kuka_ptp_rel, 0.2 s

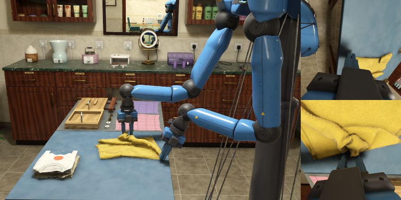R joints -7 19 77 0 -96 -95, 547 -159 29, -1 0 -100, 98 21 -1, 28. L joints -36 -16 112 -15 -76 127, 382 66 26, 42 0 -91, 91 0 42, 2. Torso joints 725. Base. Camera 473 1234 644, -3 -95 -30, -100 2 2

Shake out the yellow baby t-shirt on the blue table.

R: PTP_REL {A1 -0.26, A2 0.14, A3 -1.65, A4 -0.05, A5 1.43, A6 0.06}
L: GRIP(0.0)
